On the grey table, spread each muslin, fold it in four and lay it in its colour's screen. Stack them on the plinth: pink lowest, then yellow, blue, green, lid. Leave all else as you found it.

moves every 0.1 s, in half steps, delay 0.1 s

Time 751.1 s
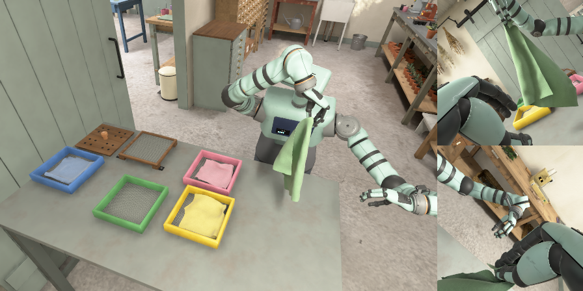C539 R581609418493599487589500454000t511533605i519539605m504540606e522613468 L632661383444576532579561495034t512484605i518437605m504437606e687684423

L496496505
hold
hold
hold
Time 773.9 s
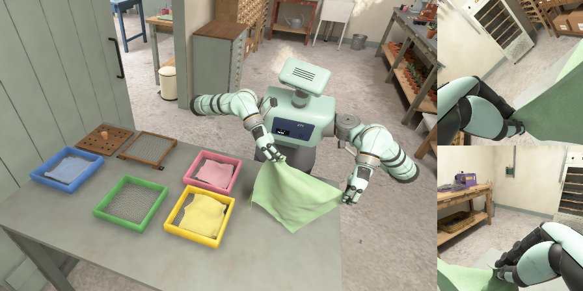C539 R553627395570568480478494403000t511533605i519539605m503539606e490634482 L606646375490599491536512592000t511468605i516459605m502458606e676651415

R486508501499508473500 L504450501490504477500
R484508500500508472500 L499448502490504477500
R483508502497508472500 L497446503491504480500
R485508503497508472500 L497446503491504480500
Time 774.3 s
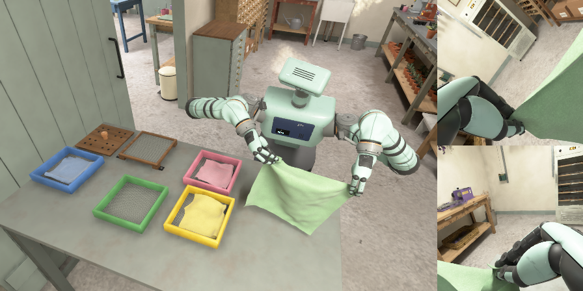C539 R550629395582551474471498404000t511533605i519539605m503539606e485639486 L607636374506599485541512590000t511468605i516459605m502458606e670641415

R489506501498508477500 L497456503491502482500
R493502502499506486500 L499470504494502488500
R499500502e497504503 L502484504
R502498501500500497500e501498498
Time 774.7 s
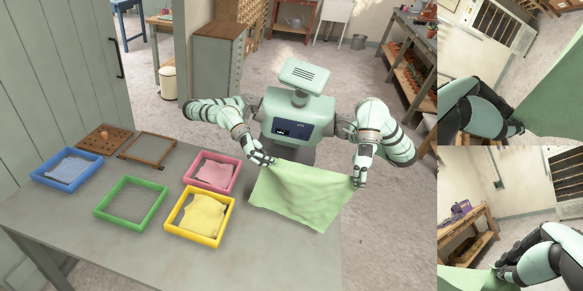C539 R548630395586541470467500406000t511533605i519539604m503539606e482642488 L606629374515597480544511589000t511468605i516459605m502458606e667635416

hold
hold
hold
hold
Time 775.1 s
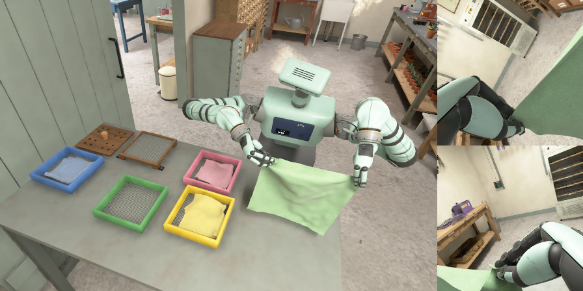C539 R548630394586540470467501406000t511533605i519539604m503539606e482642489 L606629374515597480544511589000t511468605i516459605m502458606e667635416

hold
hold
hold
R503498503 L503498503
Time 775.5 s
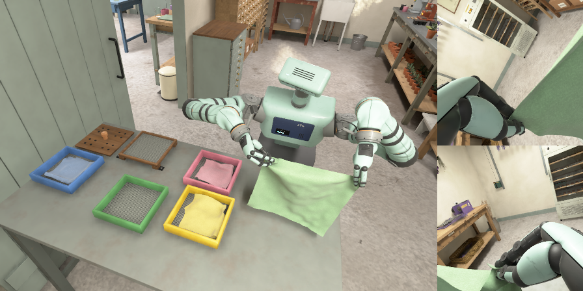C539 R548630395586540470467501406000t511533605i519539604m503539606e482642489 L607629374515597480544511589000t511468605i516459605m502458606e667635416

R504498501
hold
L502496501
hold
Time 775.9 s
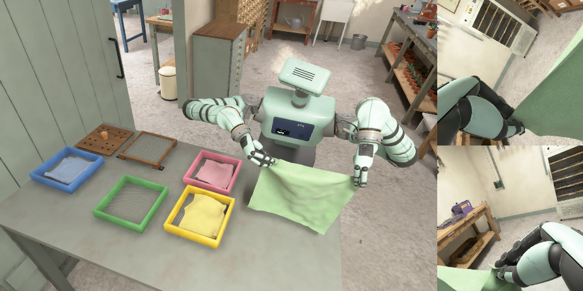C539 R548630394586540470467501406000t511533605i519539604m503539606e482642488 L607629374515597480544511589000t511468605i516459605m502458606e667635416

hold
hold
hold
hold
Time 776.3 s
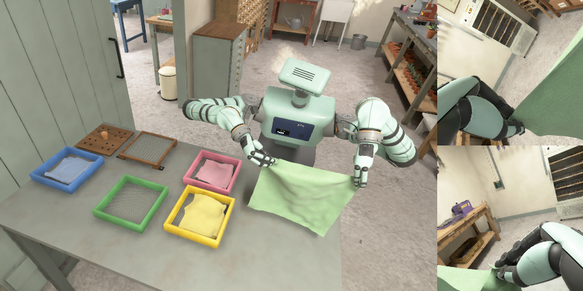C539 R548630394586540470467501406000t511533605i519539604m503539606e482642488 L607629374515597480544511589000t511468605i516459605m502458606e667635416

R497498497499500502500 L501500496
R495500491499500504500 L499502489501500498500
R491504482498500506500 L497506482504500498500
R489506478495500509500 L496508476504498498500
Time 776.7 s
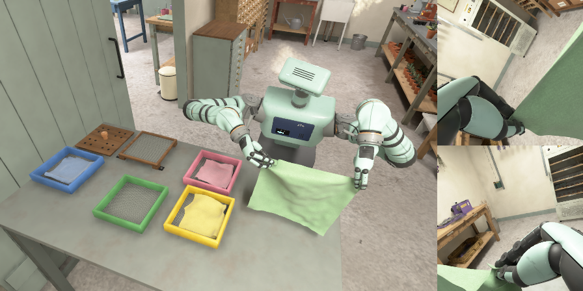C539 R547631392585542470467499406000t511533605i519539604m503539606e483642487 L606630371516597482544509589000t511468605i516459605m502458606e665636415

R488508477495500509500 L497508472504498498500e468516492
R488508477497502507500 L496508473504498498500
R488508477495502506500 L495508475
R489508478496500505500 L496508476500500500500
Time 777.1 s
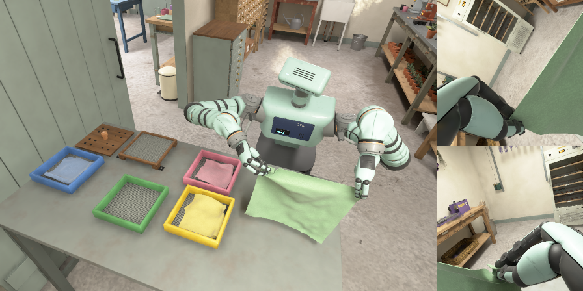C539 R544633386583546468467494406000t511533605i519539604m503539606e485644484 L605633364517597485542506590000t511468605i516459605m502458606e659638414

R492510478497500503500 L496510476
R490512477496502502500 L495512475497500500500
R490512477496502502500 L493514477496500502500
R492510478496500502500 L494512479496500502500
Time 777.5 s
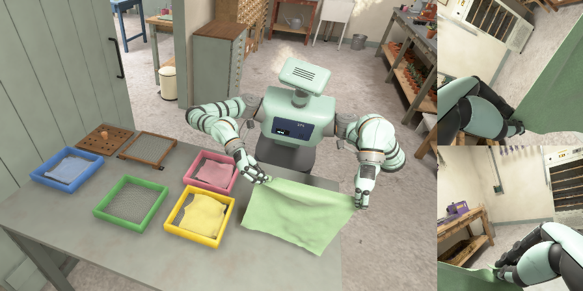C539 R542636381582547467467491406000t511533605i519539604m503539606e486646481 L603636359517597485543506590000t511468605i516459605m502458606e657640414

R494506485 L496508486
R496504492 L496504492497500500500
R498500499 L500500497
R499498502
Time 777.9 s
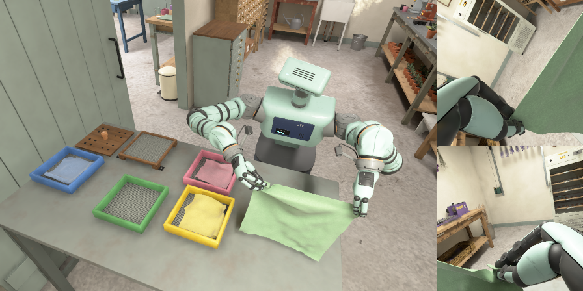C539 R540638377582547466467490406000t511533605i519539604m503539606e488648479 L602638355517597483543508590000t511468605i516459605m502458606e655642413

hold
L503498503
hold
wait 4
R499498494496500502500 L501498496497500500500
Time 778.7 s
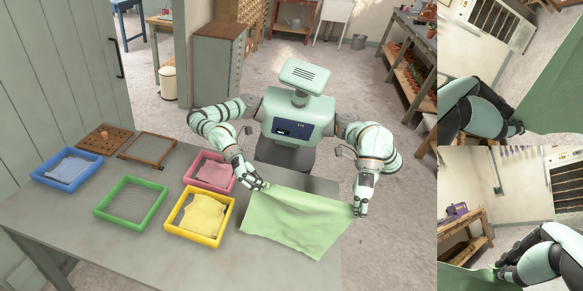C539 R540638377582547466467490406000t511533605i519539604m503539606e488648479 L602638355517597483542508590000t511468605i516459605m502458606e655642413

R496498486493500505500 L497498487493500502500
R494500479492502507500 L494502479492500504500
R491500472489502507500 L490502474489500504500
R491502470488500508500 L490502471488500506500
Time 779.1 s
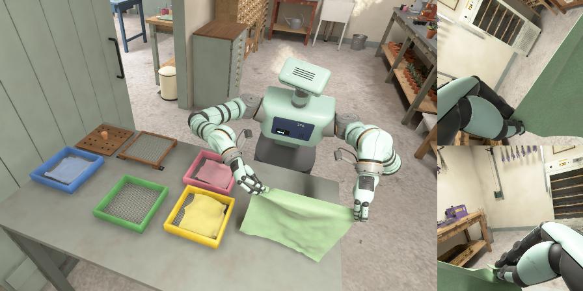C539 R539639373580548463467484407000t511533605i519539604m503539606e489649477 L601639351515597479542513590000t511468605i516459605m502458606e654643413

R491502470490502510500 L491502472486500504500
R491500470488502508500 L491502472486502504500
R491500472488502508500 L490504474488502506500
R494508482491502508500 L493510484489500504500
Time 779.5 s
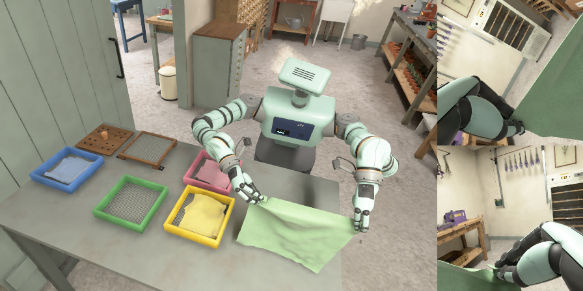C539 R536640365576550459468473409000t511533605i519539604m503539606e494652471 L598640343511594469542524588000t511468605i516459605m502458606e653645413

R498514493493502505500 L498514493492500504500
R502518501496502505500 L500518503
R504522508 L504522508497500500500
R506522515499500502500 L506524515
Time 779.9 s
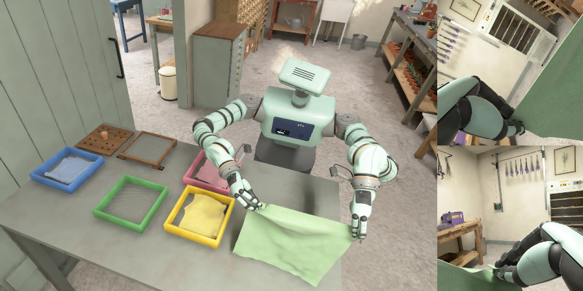C539 R536645364574551456468469410000t511533605i519539604m503539606e494655471 L597645342510593465541528587000t511468605i516459605m502458606e655650412

R506522521499500502500 L506524521
R509524528500500503500 L510524526
R510524532 L512524530
R511524534500500503500 L512524533
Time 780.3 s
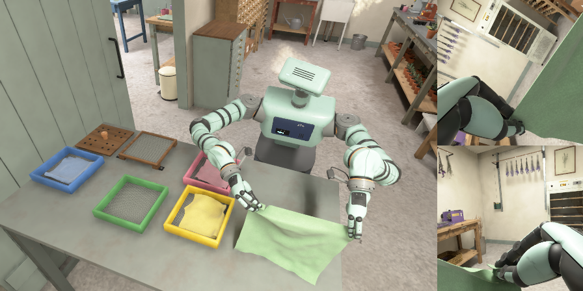C539 R538651368573552456469468410000t511533605i519539604m503539606e490657476 L599651347510593465541529586000t511468605i516459605m502458606e661655412

R512526536500502503500 L512526533499500502500
R514530537500502503500 L512530536
R514532540501500506500e482508522 L514532540
R514532540501500506500 L514534540
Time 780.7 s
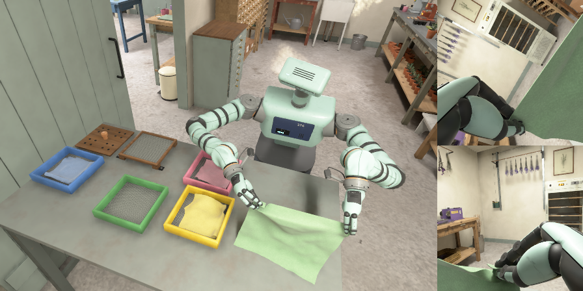C539 R540658376571554455468467411000t511533605i519539604m503539606e485660481 L601658355509593463541530586000t511468605i516459605m502458606e668661413

R514534540502500504500 L514534540500500500500
R514534540502500504500 L514534540
R514534540501502506500 L514534540500500500500
R514534540501502506500 L514534540
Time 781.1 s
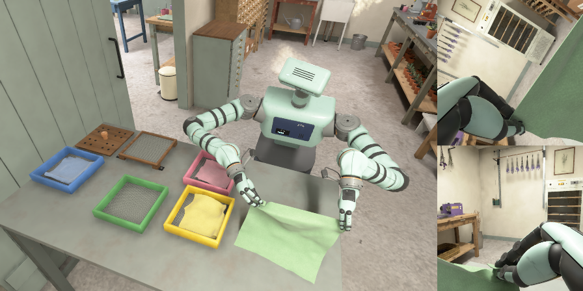C539 R543665383569556455468467411000t511533605i519539604m503539606e482663485 L604665362509592463541531586000t512468605i516459605m502458605e673665414

R514534540501500506500 L515534538500500500500
R514534540501500506500 L514534540
R514534537499500504500 L514534537500500500500
R512526530500500503500 L510526529
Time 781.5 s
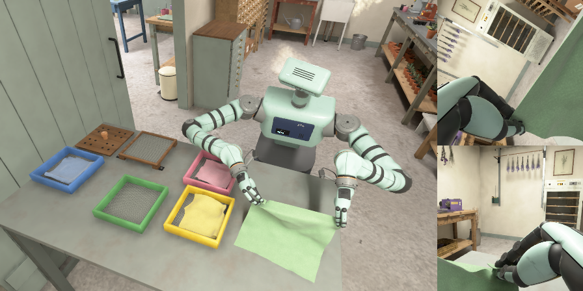C539 R546673391566559454469466412000t511533605i519539604m503539606e480669490 L607673370508592462541532585000t512468605i516459605m503458605e680669416

R508516522500500503500 L508516519500500500500
R503506513 L506508512
hold
hold
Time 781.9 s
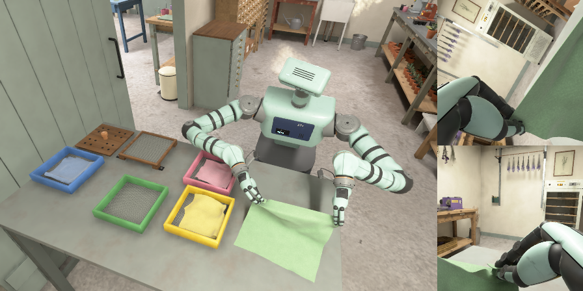C539 R547677395565560453469465412000t511533605i519539604m503539606e480673492 L608677374508592462541532585000t512468605i516459605m503458605e683672418

hold
hold
hold
R499498502 L500496500
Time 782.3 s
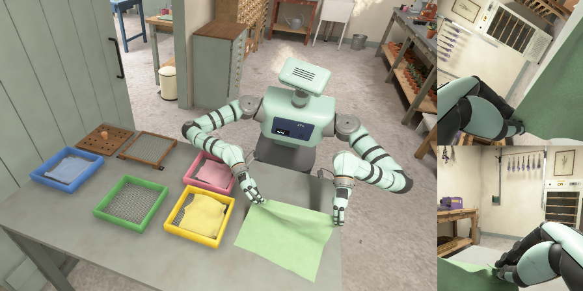C539 R547677395565560454469465412000t511533605i519539604m503539606e480673492 L608677374508592462541532585000t512468605i516459605m503458605e683672418

R497498500 L497496500 B499501500
R493498499 L494496498 B497503500
R491496498 L493496497 B495504500
R488494496 L490496497 B494505500
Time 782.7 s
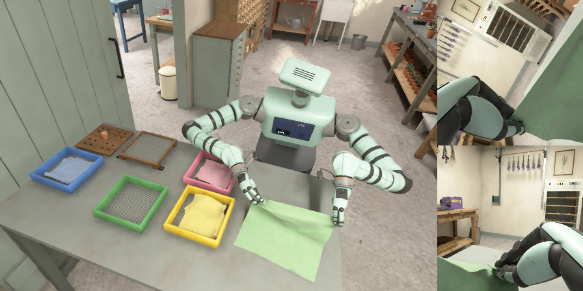C539 R547677395565560454469465411000t511533605i519539604m503539606e480673493 L608677373509592462541531586000t512468605i516459605m503458605e683672418

R485494493 L487496494 B493507500
R479496491 L482496491 B492508500
R480498489 L480496489 B491509499
R478498490 L478496490 B490510499
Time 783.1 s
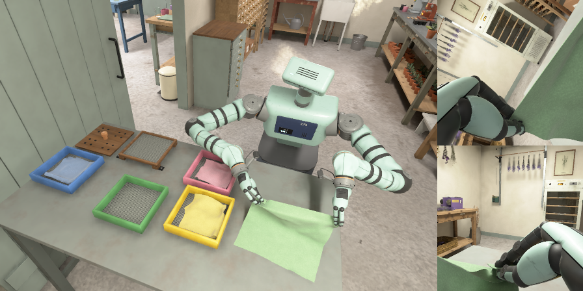C539 R547677394565560454469465412000t511533605i519539604m503539606e483671495 L608677373509592462541531586000t512468605i516459605m503458605e682672418

R476496488 L478498490 B489510500
R476494488 L478496490 B489510500
R473496489 L476496488 B489510500
R473496489 L474498487499498502500 B488511499
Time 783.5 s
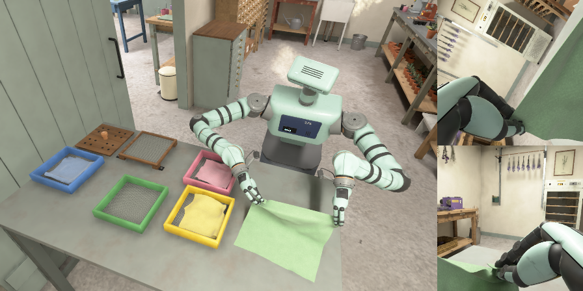C539 R547677395565560454469465411000t511533605i519539604m503539606e488669499 L608677374509592462541531586000t512468605i516459605m503458605e682672420

R476496488 L476496488 B488511499
R478496490 L479494491 B489510500
R478496490 L479496491 B490509500
R479498491 L480498489 B491508500
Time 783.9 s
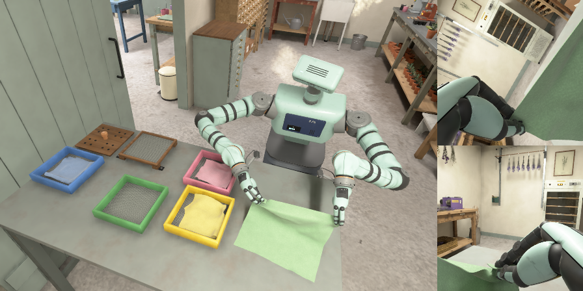C539 R547677395565560454469465412000t511533605i519539604m503539606e494666502 L608677374508592462540532586000t512468605i516459605m503458605e682672422

R481498492 L482498491 B492507500
R485496493 L485498493 B494506499
R488496496 L488496496 B495505499
R491496498e502486494 L493496497 B496504500
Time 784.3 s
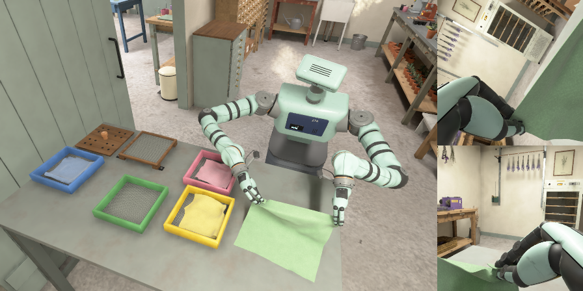C539 R547677395565560453469465412000t511533605i519539604m503539606e498663504 L608677374508592462541532586000t512468605i516459605m503458605e682672424

R497496500 L497496500 B497503500
hold
R500498503
hold
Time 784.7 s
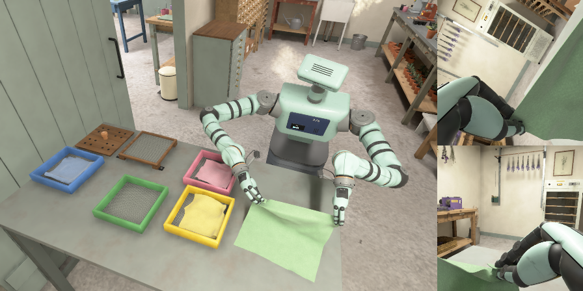C539 R547677395565560453469465412000t511533605i519539604m503539606e500661505 L608677374508592462541532586000t512468605i516459605m503458605e682672424

hold
hold
hold
hold
hold
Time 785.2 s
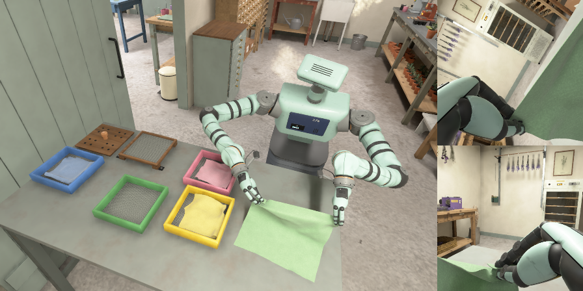C539 R547677395565560453469465412000t511533605i519539604m503539606e500661505 L608677374508592462541532586000t512468605i516459605m503458605e682672424

R503498503 L502498504
R507504511 L504504508
R510510523502502501500 L506510515498502499500
R512516533502504504500 L508518522497504500500
R515522538502506504500 L510524529497504500500
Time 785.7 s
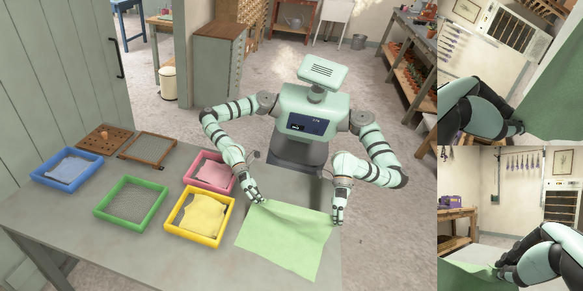C539 R548680399563561453468466412000t511533605i519539604m503539606e499665508 L609680377508592460542533585000t512468605i516459605m503458605e684674425

R517524539503506503500 L510524529
R517526539503506505500 L510524529498504499500
R515526538503506505500 L510526529498504499500
R517524539503504503500 L510526529498504499500
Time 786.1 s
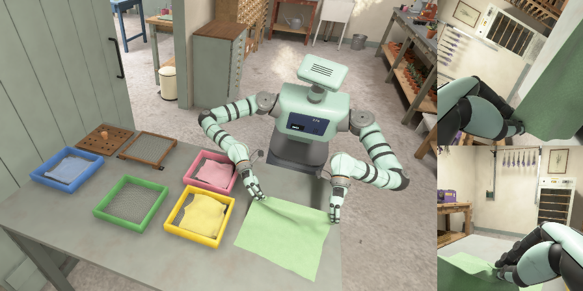C539 R551685406560564451465466413000t511533605i519539604m503539606e498670512 L610685382507591459544534583000t512468605i516459605m503458605e687677426

R516524541502504504500 L510526529498504499500
R514524540503504505500 L510524529497502500500
R514522537505504504500 L512524530497502500500
R514522534503502503500 L512524530497502500500
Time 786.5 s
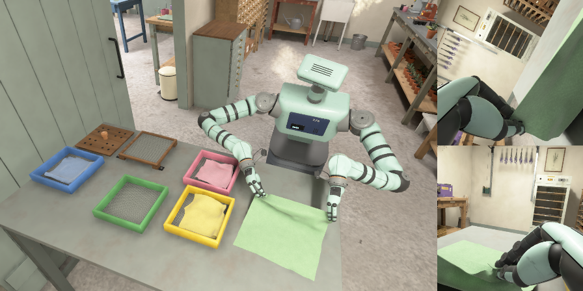C539 R554691414556566451462467413000t511533605i519539604m503539606e497676517 L612691388506590457546536581000t512468605i516459605m503458605e691682428

R515520533502502504500 L512522530497500500500
R513520531503502505500e498506512 L512522530496500502500
R512520533503500505500 L512522530496500502500
R512520533503500505500 L512522530497500500500
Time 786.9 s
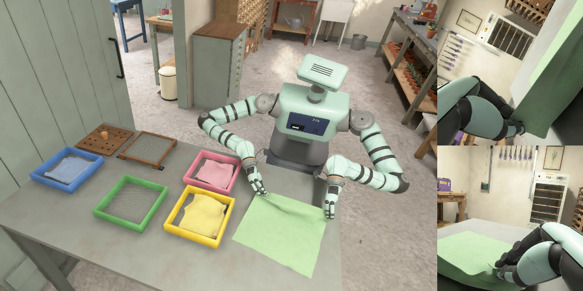C539 R557697422553569451462468413000t511533605i519539604m503539606e496679522 L615698395505589454546539580000t512468605i516459605m503458605e696688431

R512518533503502505500 L510522529497500500500e511514509
R512520533 L510522529496500502500e511514509
R512520533502502504500 L512522530496500502500e511518512
R512518530503502505500 L512522530497500500500e508520512
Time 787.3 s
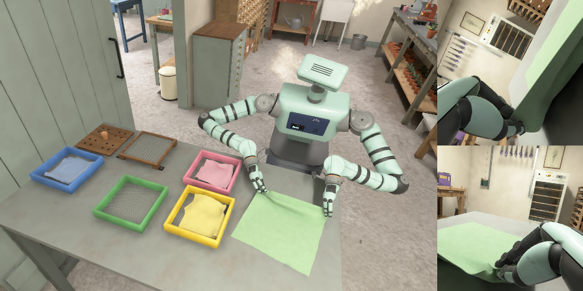C539 R559702428550571451462468413000t511533605i519539604m503539606e496682525 L617702400504587452546541579000t512468605i516459605m503458605e698690433

R508512525 L510516523497500500500
R506508518503500503500 L506510515497500500500
R504504511 L504504508
hold
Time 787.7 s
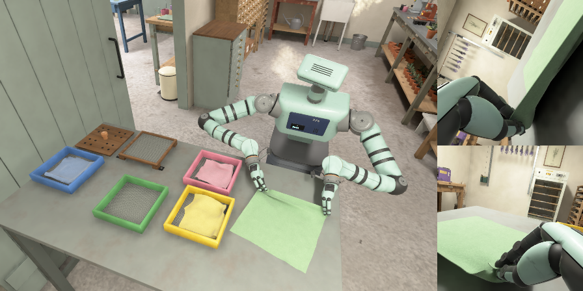C539 R561705432548573452462469413000t511534605i519539604m503539606e497684527 L618706404504586450546543578000t512468605i516459605m503459605e700694435

hold
hold
L505496507500498500500
R502496501499498502500 L507496511502496501500
R503496503500496503500 L507498516503496503500
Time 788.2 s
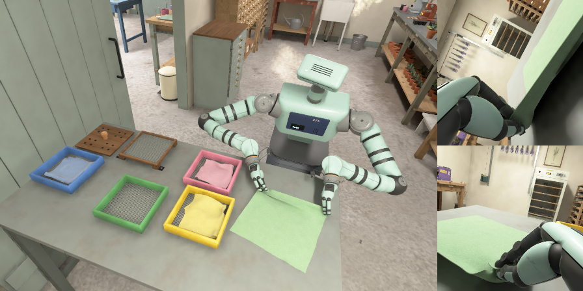C539 R561705432549574453462469413000t511534605i519539604m503539606e497684527 L619706405505587450545543578000t512468605i516459605m503459605e699695435

R503498505502496501500 L509498520503494503500
R503498505502494501500 L512496523503494500500
L512498523503494500500
R502496504499496502500 L511498522504494501500e494516508
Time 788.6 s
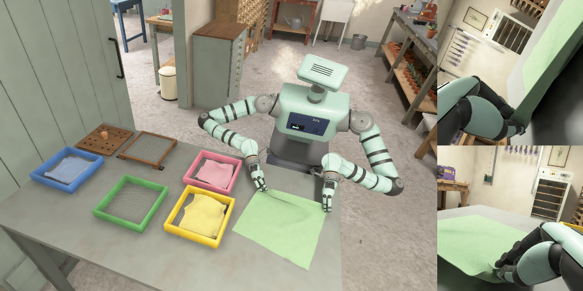C539 R561706433549574455465469411000t511534605i519539604m503539606e496683527 L620706409505588452542541581000t512468605i516459605m503459605e698699437

R503498505500496503500 L509498520503494503500e492516507
R503498503500496503500 L509498518503494503500e494514508
L507498513
R500496503
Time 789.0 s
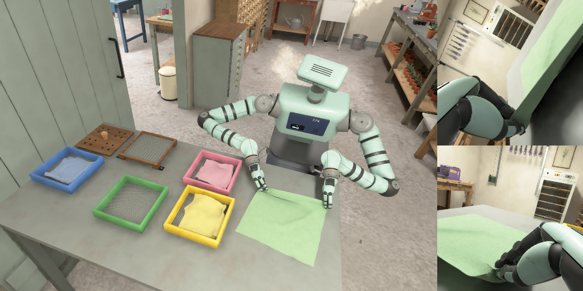C539 R562706433550575456468469410000t511534605i519539604m503539606e496682527 L622706413506589455537540584000t512468605i516459605m503459605e697703439

hold
L502496501500498500500
hold
hold
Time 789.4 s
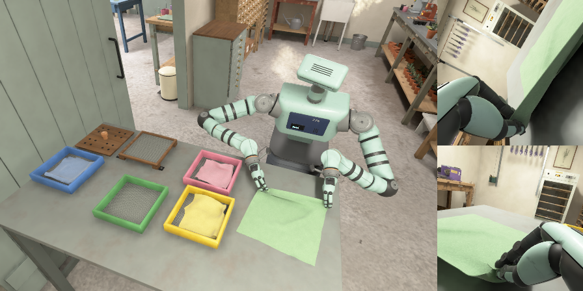C539 R562706433550575456468469410000t511534605i519539604m503539606e496681527 L622706414506589456536539584000t512468605i516459605m503459605e696704440

R502496504499492504500
R503496505499486507500
R505496507498480512500
R504494508497474516500
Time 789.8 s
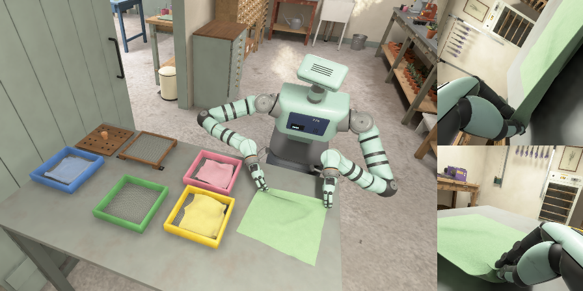C539 R562706434550576459474468409000t511534605i519539604m503539606e495679527 L623706414506589456536539584000t512468605i516459605m503459605e696704440

R504494508499472517500
R504494508499472517500
R505494509497472516500
R504494511499472514500
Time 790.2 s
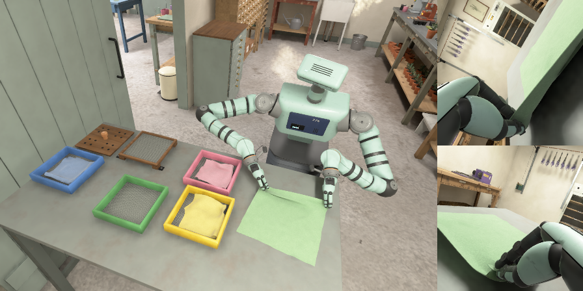C539 R563705436548582468500464407000t511534605i519539604m503540606e493668526 L622706414507589455536539584000t512468605i516459605m503459605e696704440

R502494510500472516500
R504494508497474516500
R505494507497478513500
R503496505500484510500
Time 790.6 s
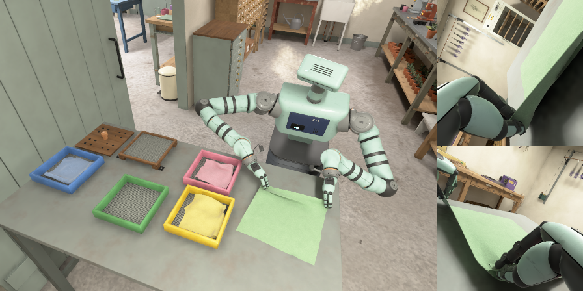C539 R564705437544587476522464409000t511534604i519539604m502540606e493659524 L622706414507589455536539584000t512468605i516459605m503459605e696704440

hold
R500496503
hold
hold
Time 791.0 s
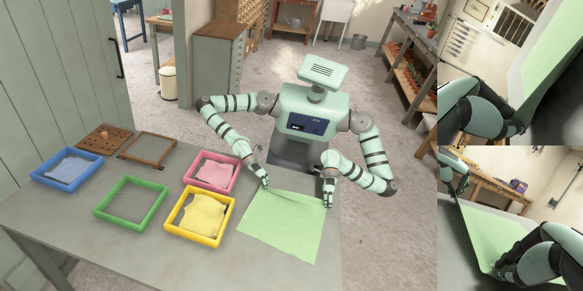C539 R564705438542588478527465410000t511534604i519539604m502540606e494657523 L622706414506589456536539584000t512468605i516459605m503459605e696704440

R503498505500490503500
R505500507502482504500
R503498505502478504500
R501498506502476507500
